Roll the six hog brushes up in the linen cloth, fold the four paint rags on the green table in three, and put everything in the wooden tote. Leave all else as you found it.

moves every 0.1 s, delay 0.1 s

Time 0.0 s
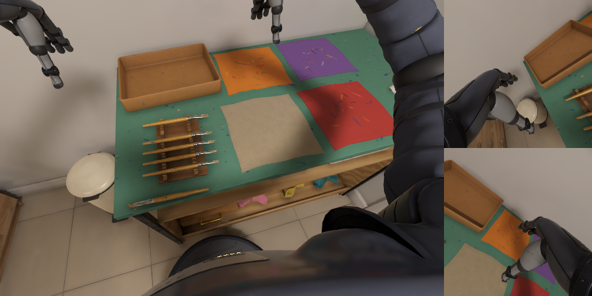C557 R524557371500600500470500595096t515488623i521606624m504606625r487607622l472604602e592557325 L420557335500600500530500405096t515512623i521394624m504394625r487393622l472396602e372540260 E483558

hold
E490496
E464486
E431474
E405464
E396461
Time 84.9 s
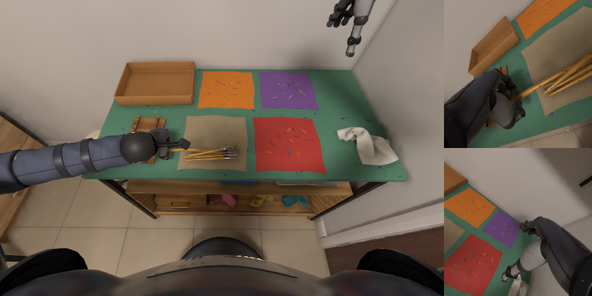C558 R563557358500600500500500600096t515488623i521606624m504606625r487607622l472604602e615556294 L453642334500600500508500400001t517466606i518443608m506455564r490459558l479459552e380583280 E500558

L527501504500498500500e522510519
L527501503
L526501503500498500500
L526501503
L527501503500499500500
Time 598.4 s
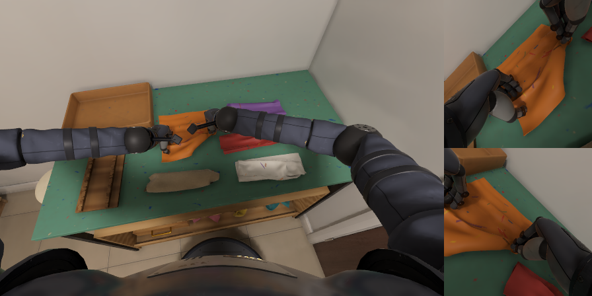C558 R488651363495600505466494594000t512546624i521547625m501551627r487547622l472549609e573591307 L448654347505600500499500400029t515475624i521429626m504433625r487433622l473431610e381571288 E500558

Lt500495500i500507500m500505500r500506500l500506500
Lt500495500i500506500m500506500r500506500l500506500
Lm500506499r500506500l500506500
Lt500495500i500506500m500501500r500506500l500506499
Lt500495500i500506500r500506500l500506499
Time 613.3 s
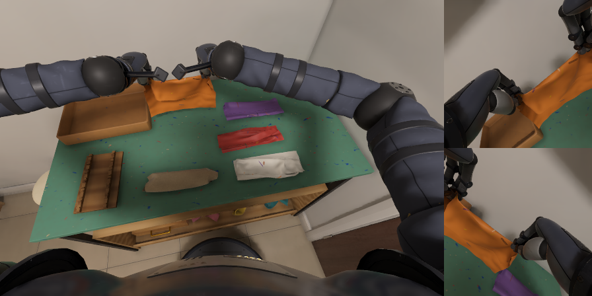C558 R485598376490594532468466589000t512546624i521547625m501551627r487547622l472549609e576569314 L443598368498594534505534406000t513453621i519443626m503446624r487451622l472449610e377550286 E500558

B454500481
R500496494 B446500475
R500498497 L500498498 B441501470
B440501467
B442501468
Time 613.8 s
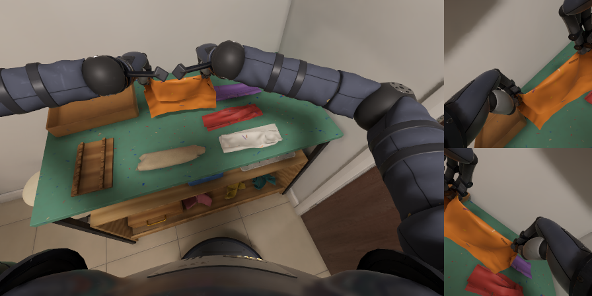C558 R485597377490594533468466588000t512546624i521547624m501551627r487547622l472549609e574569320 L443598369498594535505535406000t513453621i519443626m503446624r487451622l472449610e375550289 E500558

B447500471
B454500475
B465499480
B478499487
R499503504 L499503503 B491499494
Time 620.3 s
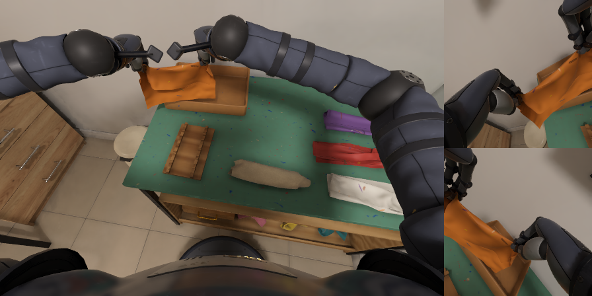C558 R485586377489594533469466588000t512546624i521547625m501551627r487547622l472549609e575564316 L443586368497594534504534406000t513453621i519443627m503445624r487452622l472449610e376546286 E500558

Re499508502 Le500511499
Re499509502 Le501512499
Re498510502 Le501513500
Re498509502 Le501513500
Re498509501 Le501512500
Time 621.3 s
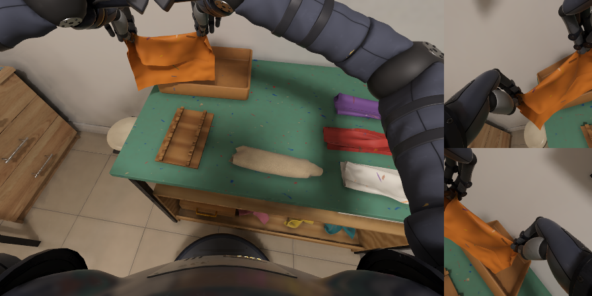C558 R485564377489594533469466588000t512546624i521547625m501551627r487547622l472549609e573551318 L443564368497594534504534406000t513453621i519443627m503445625r487452622l472449610e377536286 E500558

Re499504500 Le501506500
hold
hold
hold
hold
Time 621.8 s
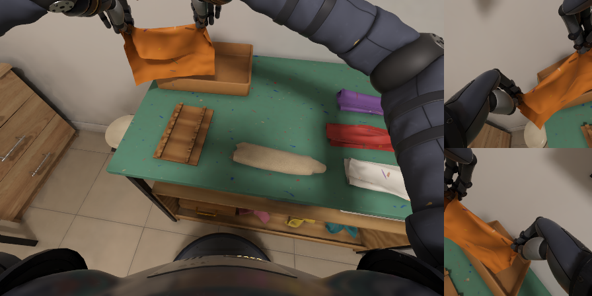C558 R485560377489594533469466588000t512546624i521547625m501551627r487547622l472549609e572549318 L443561368497594534504534406000t513453621i519443627m503445625r487452622l472449610e377535286 E500558

hold
R502501504500501500500 L502500505500501500500
R505501509500502500500 L504500512500502500500
R507500513501503500500 L506501518501503500500
R508500515501503500500 L508501520501504500500
R508501517501504500500 L508500521501504500500
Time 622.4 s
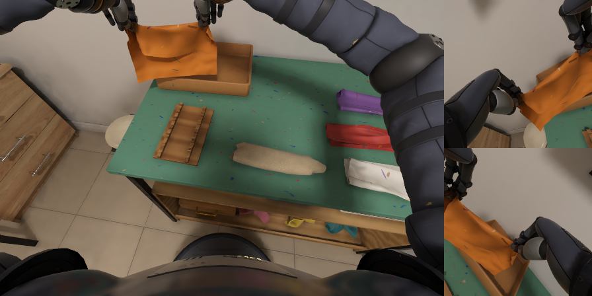C558 R487561380490594533471465589000t512546624i521547625m501551627r487547622l472549609e572549318 L445561373498594535502535406000t513453621i519443627m503445625r487452622l472449610e379536288 E500558

R508500517502504500500 L507500522502503500500
R508500517502503500500 L507501523502503500500
R509501517502503500500 L508500523502504500500
R509501517502504500500 L508500522502504500500
R508501517501504501500 L508501522502504500500
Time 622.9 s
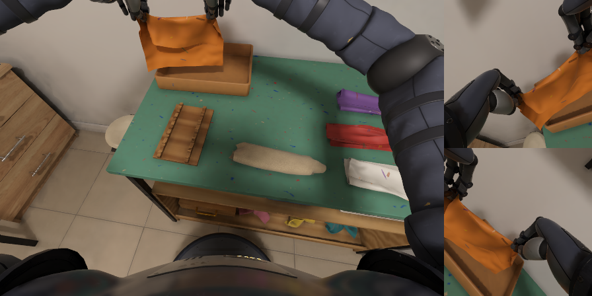C558 R491561390492593536477463590000t512546624i521547625m501551627r487547622l472549609e572550318 L449561386501593537495537407000t513453621i519443627m503445625r487452622l472449610e385537295 E500558

R508501517502504501500 L508501522502504500500
R508501517502504500500 L508500522502503500500e512500510
R508501517502503500500 L508501522503503500500e513498510
R508500517502503500500 L508501522503503500500
R509501516502504500500 L508500521502504500500
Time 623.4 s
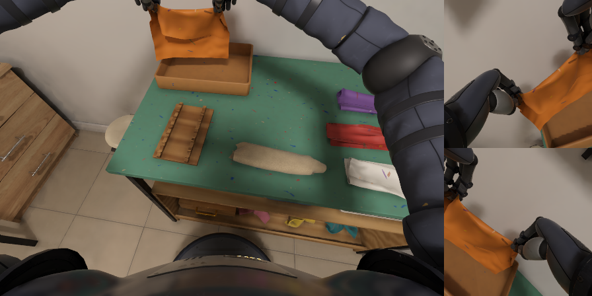C558 R496561400494592540483460590000t512546624i521547625m501551627r487547622l472549609e570550319 L453561398503592540489540409000t513453621i519443627m503445625r487452622l472449610e391536301 E500558

R509502516503504500500 L508501521502504500500
R509503516503504500500e498499501 L509502521503503499500
R509503516503504500500 L510503522504503499500
R509503516503504500500 L509503522504504500500
R509504516503503499500 L509504521503504500500
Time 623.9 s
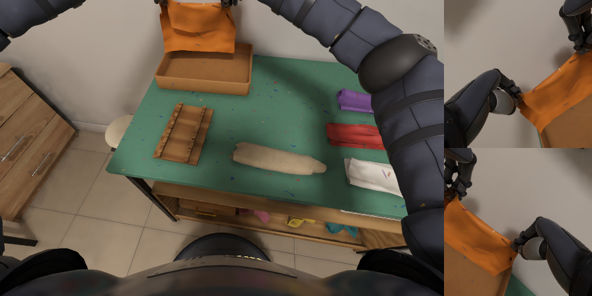C558 R501562409497590544490456589000t512546624i521547625m501551627r487547622l472549609e568550319 L458562411506590544483544412000t513453621i519443627m503445625r487452622l472449610e399538307 E500558

R509504516503503499500 L509505521503504500500
R509505516503504500500 L509505521503503500500
R508506516503504500500 L509506520504503500500
R507507517503503500500 L508507520504503499500
R506509517503502500500 L506509521503502499500
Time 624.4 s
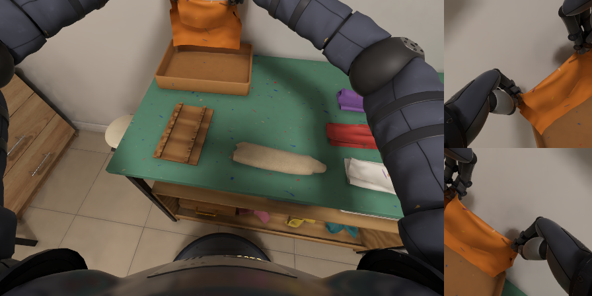C558 R506565418501587549496451587000t512546624i521547625m501551627r487547622l472549609e565552319 L463565423509587548477549416000t513453621i519443627m503445625r487452622l472449610e409542312 E500558

R505511517503501500500 L505511520503501500500
R503513515 L504513517
R502515512502500500500 L502515513
R501515509 L501514509501500499500
R501514506 L501514506e508504502
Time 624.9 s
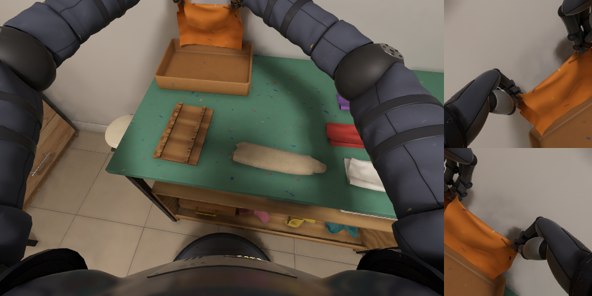C558 R508570427502586552497448586000t512548623i521547625m501552628r487547622l472549609e560555320 L466570432511586551475552418000t513453621i519443627m503445625r487452622l472449610e420547316 E500558

R501511504e496502501 L500511505501500500500e507503501
R501509503 L500507504
R501504502501500500500 L500505501
hold
hold
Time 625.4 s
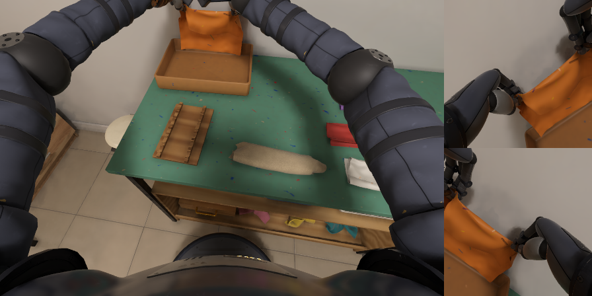C558 R508577430502585553497447585000t512548623i521547625m501552628r487547622l472549609e558557320 L466577435511585552475553419000t513453621i519443627m503445625r487452622l472449610e423549317 E500558

hold
hold
hold
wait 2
R500503497 L500503497
R500507494499500500500 L500507495
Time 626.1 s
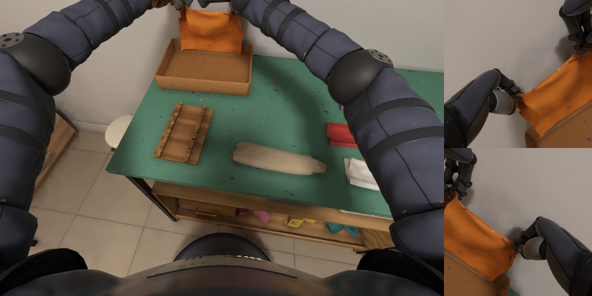C558 R508577430502585553497447585000t512548623i521547625m501552628r487547622l472549609e558557320 L466577435511585552475553419000t513453621i519443627m503445625r487452622l472449610e423549317 E500558

R500510492498500500500 L500510492499500500500
R500510490 L500511490498500500500
R499511488498500500500 L499511488498500501500
R499512488497500500500 L499511487498500501500
R498511487 L498511487498500500500
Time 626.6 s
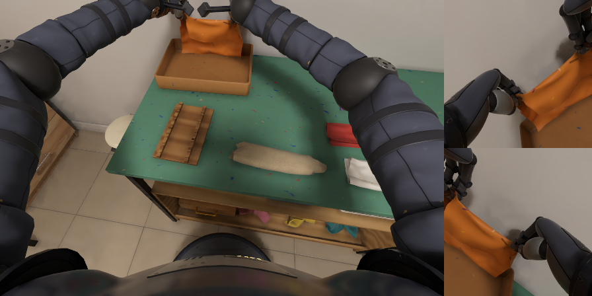C558 R508581426502586552497449586000t512548623i521547625m501552628r487547622l472549609e562560319 L466581431511586550476551418000t513453621i519443627m503445625r487452622l472449610e417551316 E500558

R498510487498500500500 L498510487497500500500
R498511487497500501500 L498510487497500500500
R498510487497500501500 L499510486498500500500
R498510486497500500500e507502499 L498510486498500501500
R498510486497500500500 L498510487497501501500
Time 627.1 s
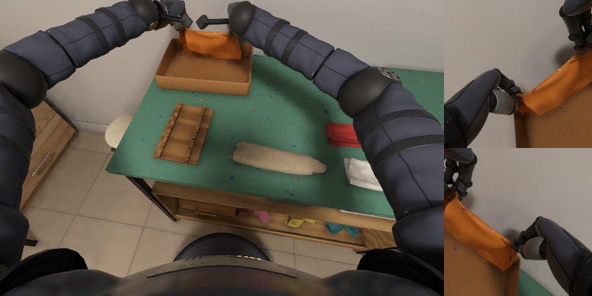C558 R507588419501588548497453588000t512548623i521547625m501552628r487547622l472549609e566564318 L465587424510588546475547415000t513453621i519443627m503445625r487452622l472449610e410554313 E500558

R499510487497500500500 L498511487497501500500e490501495
R498510487497500501500 L498510487497500500500e490499495
R498509488 L498509487497500500500
R499508489498500500500 L499508488
R499506491498500500500 L499507491498500500500
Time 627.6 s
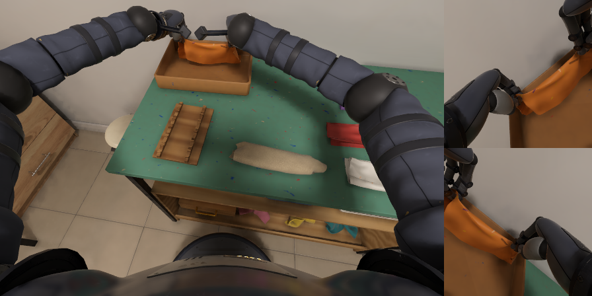C558 R506593411501590543498457590000t512548623i521547625m501552628r487547622l472549609e570566317 L464593417510590542475543413000t513453621i519443627m503445625r487452622l472449610e405554310 E500558

R498505492498500500500 L499505493
R499503496 L499503496499500501500
R500501499 L500501498
hold
hold
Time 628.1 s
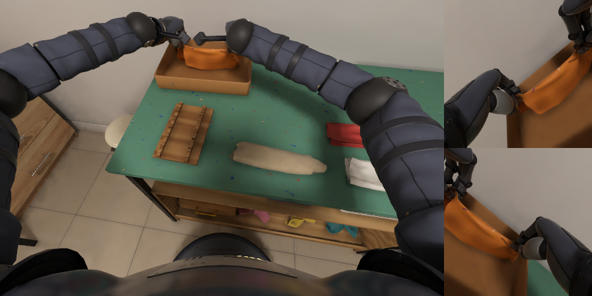C558 R506596407501591541498459591000t512548623i521547625m501552628r487547622l472549609e571568316 L463596413509591540475541412000t513453621i519443627m503445625r487452622l472449610e403555309 E500558

hold
hold
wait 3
R500503502 L500503502
R501507504 L500507504
R501510506 L501510506
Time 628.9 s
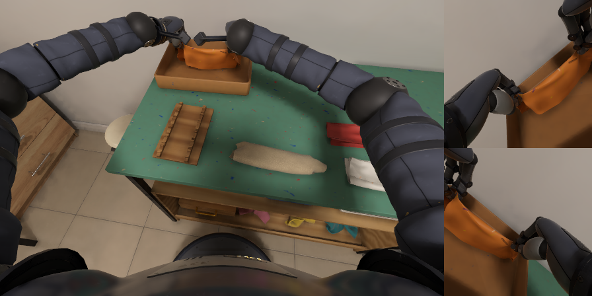C558 R506596408501591541498459591000t512548623i521547625m501552628r487547622l472549609e571568317 L464596413509591540475541412000t513453621i519443627m503445625r487452622l472449610e403555310 E500558

R501511508 L501512508
R501512510 L502512510
R502512511501500500500 L502511511501500500500
R502511512 L502510512
R502509512501500500500 L502510512501500500500
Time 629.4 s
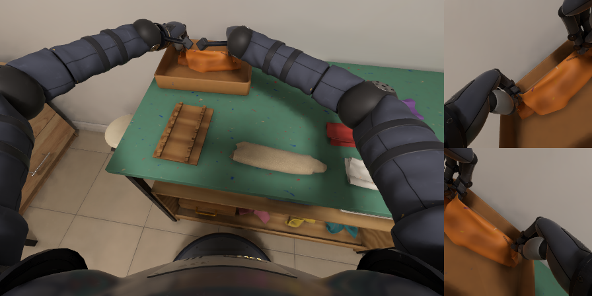C558 R507603413501591541498459591000t512548623i521547625m501552628r487547622l472549609e568570316 L464602418509591540474541412000t513453621i519443627m503445625r487452622l472449610e408559312 E500558

R502509512 L502510512
R502510512501500500500 L501510513501500500500
R501510512 L502509513
R502509512501500500500 L502509513502500499500
R502509512e488498501 L502509512
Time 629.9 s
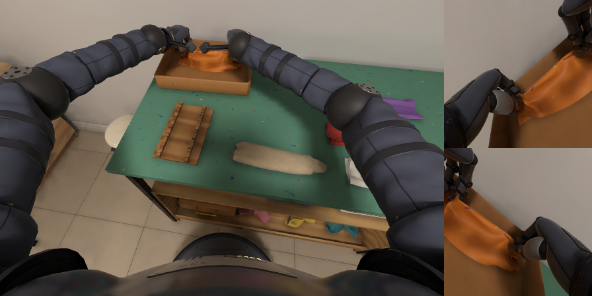C558 R507608420501591542497458591000t512548623i521547625m501552628r487547622l472549609e562572317 L465608425510591541474542413000t513453621i519443627m503445625r487452622l472449610e416562315 E500558

R502508512501501500500 L501509512
R501507511 L502507511
R502507509501500500500 L502506510
R502505508 L501504508
R501503506 L501504506501499500500
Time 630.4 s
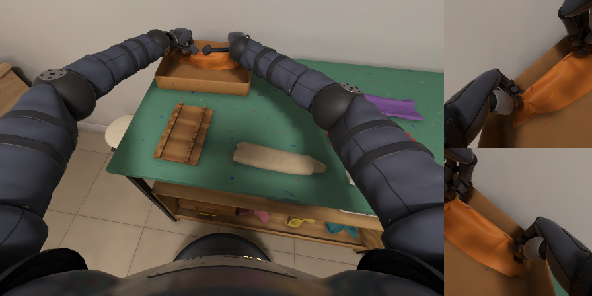C558 R508613426501590543498457590000t512548623i521547625m501552628r487547622l472549609e555572317 L466613431511590542475543414000t513453621i519443627m503445625r487452622l472449610e427564317 E500558

R500501503 L500502504
hold
L500500500
R500500500
hold
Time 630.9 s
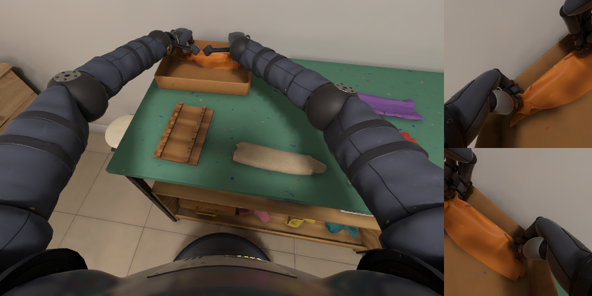C558 R509614428501590544498456590000t512548623i521547625m501552628r487547622l472549609e553572317 L466614433510590543475544414000t513453621i519443627m503445625r487452622l472449610e431566317 E500558

hold
R500499500 L500499500
Rt506522489i498489495m504489494r500503500l500503501 Lt505483491i501518492m501505497r500497500l499498500
R500498500t504503497i500503500m503501497r500507500l499509501 L500498500t503499498i501506496m501498499r500490500l499492500
R500498500t504486501i501513501m503511498r499516500l499515500 L500498500t502515502i501495498m501491500r500486500l499483501
R500498500t506481502i502517501m500512498r500513500l500516500 L500498500t500519503i499492499m501490501r501490500l500487500
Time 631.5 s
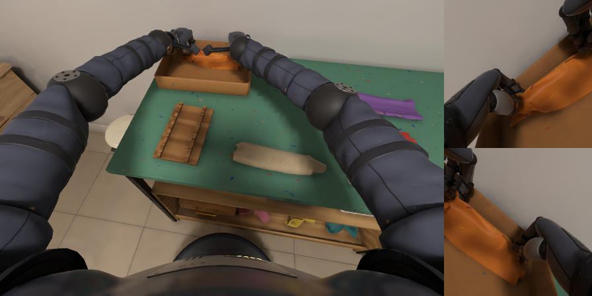C558 R509614428501590544498456590000t509548622i519549625m503554627r487551622l472554610e553571317 L466613433510590543475544414000t515453621i522442626m503443624r487446622l472445610e431565317 E500558

R500498500t505479503i501515501m500509500r501508499 L500498500t501521504i499491500m501490501r500491500l501493499
R500498500t502489501m500505499r501506500l501506500 L500498500t500511502i500494501m500496501l501497499
R500497500t500496500m501502499 L500497500t500503501i500499501r500496500
R500496500i500501500 L500496500t500499500i500501500
R500494500 L500493500m500498501
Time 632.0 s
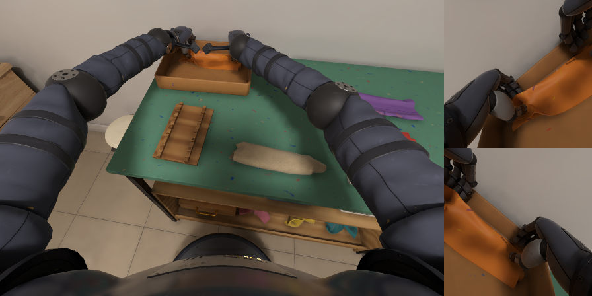C558 R509613428501590544498456590021t515528624i521565626m504565625r488564621l472568610e553571317 L466613433510590543476544414024t515473624i521434626m504436625r487435622l472433609e431565318 E500558

R500487499r500501500 L500487499m500497501
R500481498m500501501 L500481498e490485501
R500479495499500500500 L499479495499501501500m500499500
R499479493498500500500 L499479493498501501500m500501499
R499479492498500500500 L499480491497500500500
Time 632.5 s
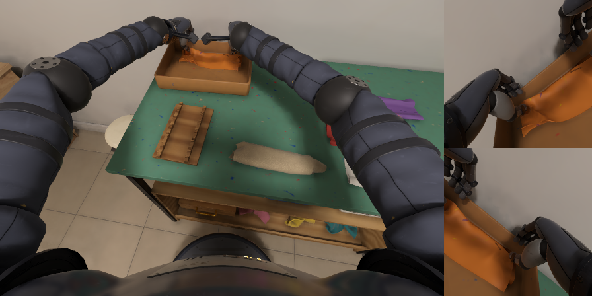C558 R508605427501590543498457590022t515528624i521565626m504566626r488566622l472568610e556568318 L466605432510590543475544414023t515472624i521435625m504433626r488434622l472432609e426559318 E500558

R499480491497500501500 L499480490497500500500m500501500
R498481489496500501500e509488502 L499480489496500500500
R498482488495500500500 L498481488495500500500
R498483488495500500500 L498483488495500501500
R499484488495500501500 L498485488495500501500
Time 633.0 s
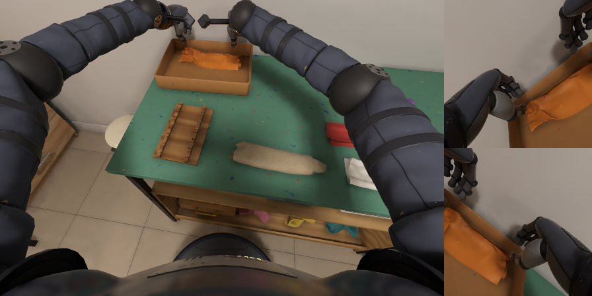C558 R508594421500593538498462593022t515528624i521565626m504566626r488566622l472568610e561563319 L465594426509593537475538411022t515472624i521435625m504434626r488434622l472432609e418552316 E500558

R499486489495500501500 L499486489495500501500
R499489490495500501500 L499489490495500501500
R498492492496500500500 L499491491496500500500
R499494494497500500500 L498494493497500500500
R499496496 L499497496
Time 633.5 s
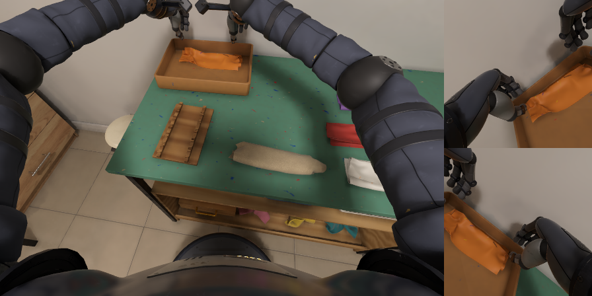C558 R507587415499596529499471596022t515528624i521565626m504566626r488566622l472568610e563559319 L465587420508596528475530408022t515472624i521435625m504434626r488434622l472432609e414546315 E500558

hold
hold
hold
B500500499
B500500492
B500500480
